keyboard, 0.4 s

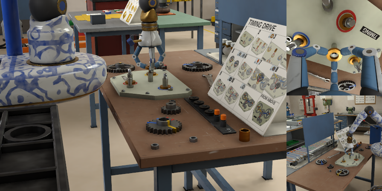R 17 386 1682, 0 100 0, -13 0 99, 35, tips 0 -26 132, 22 13 132, -21 12 132. Base. Camera 452, -1 28 96, 100 3 0

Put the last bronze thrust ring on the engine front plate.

> f32 x15
